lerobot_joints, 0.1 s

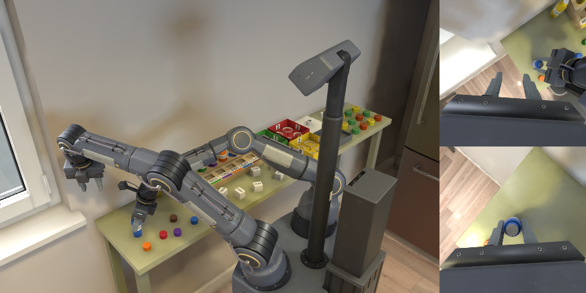R joints -42 77 20 46 -44 57 29, 516 301 50, 30 23 -93, 61 -79 0, 32. L joints 16 33 2 46 -7 89 -63, 578 400 242, 18 -19 -96, -72 -70 0, 42. Torso joints 491. Camera -459 908 1053, 58 -62 -53, -74 -67 -2
{"right_j1.pos": -41.9, "right_j2.pos": 77.1, "right_j3.pos": 19.8, "right_j4.pos": 46.0, "right_j5.pos": -43.9, "right_j6.pos": 57.4, "right_j7.pos": 29.0, "right_grip.pos": 29, "left_j1.pos": 16.1, "left_j2.pos": 33.2, "left_j3.pos": 1.8, "left_j4.pos": 45.7, "left_j5.pos": -6.7, "left_j6.pos": 88.5, "left_j7.pos": -63.0, "left_grip.pos": 38, "t1.pos": 491.0}

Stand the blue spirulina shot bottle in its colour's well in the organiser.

{"right_j1.pos": -41.8, "right_j2.pos": 76.6, "right_j3.pos": 19.9, "right_j4.pos": 46.2, "right_j5.pos": -43.8, "right_j6.pos": 57.7, "right_j7.pos": 28.9, "right_grip.pos": 26, "left_j1.pos": 15.7, "left_j2.pos": 33.1, "left_j3.pos": 1.8, "left_j4.pos": 46.3, "left_j5.pos": -6.8, "left_j6.pos": 88.2, "left_j7.pos": -62.6, "left_grip.pos": 38, "t1.pos": 491.1}
